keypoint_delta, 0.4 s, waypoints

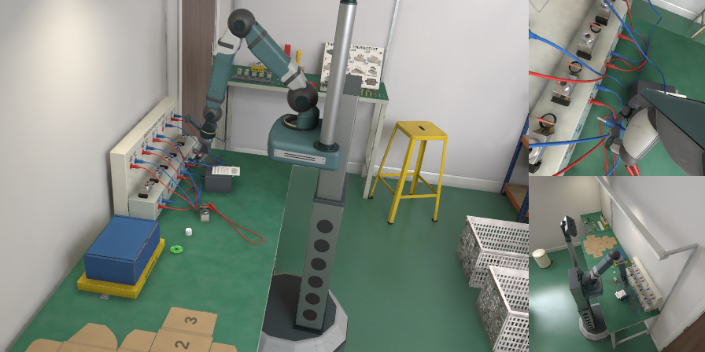R -217 901 1742, -44 74 -51, 28 65 71, 0, tips 18 36 106, 19 56 108, 7 45 62. Base. Camera 1824, 4 47 88, 100 -8 0

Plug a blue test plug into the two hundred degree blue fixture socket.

R489550499495495500493496500t504525482i505477481m500500500 B500500500
